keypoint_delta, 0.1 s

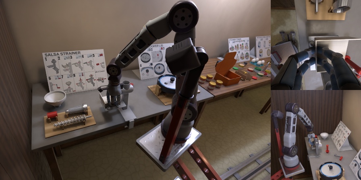R -73 619 738, -4 100 8, -46 -9 88, 0, tips 18 -6 145, 18 6 146, -18 6 146, -18 -6 146. Base. Camera 734, 6 57 82, 99 -10 0

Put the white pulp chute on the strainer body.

R500501500t500498499i500501500m500501500r500498500 B500500500
